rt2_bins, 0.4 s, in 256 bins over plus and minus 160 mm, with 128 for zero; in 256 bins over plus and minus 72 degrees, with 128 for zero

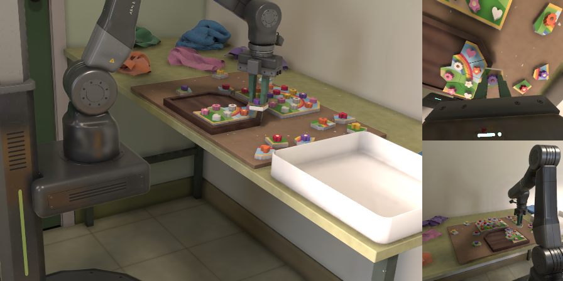R 480 -146 98, 0 -1 -100, 44 -90 1, 22. Base. Camera -519 -1417 632, 52 77 -38, 84 -54 4

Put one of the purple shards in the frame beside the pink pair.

0 99 172 128 128 128 53 227 128 128 128
